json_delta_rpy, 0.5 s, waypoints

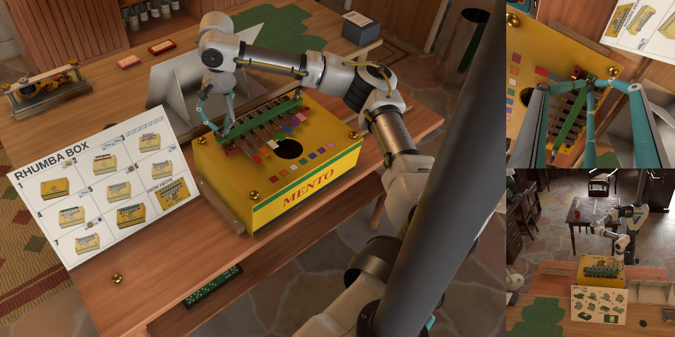R 667 -241 979, 0 1 -100, 99 -14 0, 22, tips 0 -18 200, 15 8 199, -15 9 200. Base. Camera -12 245 1759, 49 -44 -76, -66 -75 0

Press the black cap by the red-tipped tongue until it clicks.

{"arm": {"position": {"x": -0.1, "y": -0.2, "z": 15.3}, "rotation": {"roll": -0.7, "pitch": -0.1, "yaw": 0.0}, "grip": 0.12, "thumb": {"thumb_x": 0.0, "thumb_y": 0.1, "thumb_z": -0.4}, "index": {"index_x": -0.5, "index_y": -0.3, "index_z": -0.1}, "middle": {"middle_x": 0.3, "middle_y": -0.3, "middle_z": -0.4}}, "base": {"forward": 0.1, "left": 0.0, "turn_left": 0.0}}
